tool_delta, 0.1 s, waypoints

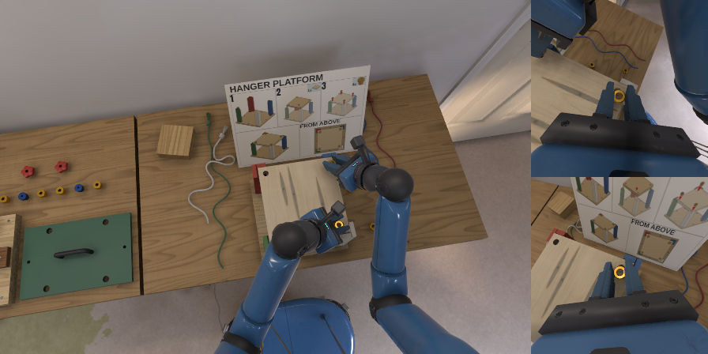R 176 874 350, -45 72 53, 76 0 65, 22. L 185 873 181, 63 72 30, 43 0 -90, 22. Base. Camera 1940, -1 94 33, 100 1 0

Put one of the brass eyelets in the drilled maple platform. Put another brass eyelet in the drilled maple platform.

R505501513500500500490 L506499514501501500490 B500501500
